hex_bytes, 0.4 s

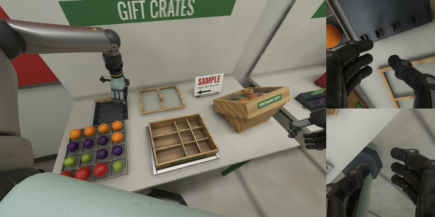R 490 404 202, 0 100 -1, 89 0 -45, 30, tips 0 -24 144, 23 23 146, 0 23 146, -23 23 146. L -222 498 485, -2 100 -10, 22 10 97, 22, tips 0 20 145, 23 -19 146, 0 -19 146, -23 -19 147. Base. Camera 608, 0 77 64, 100 0 0

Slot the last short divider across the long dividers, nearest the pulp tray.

800800800800800800C34800800800800800800800800800800800800BF79907E77E679D4BDD29800800800800800800800800800800800800800800800
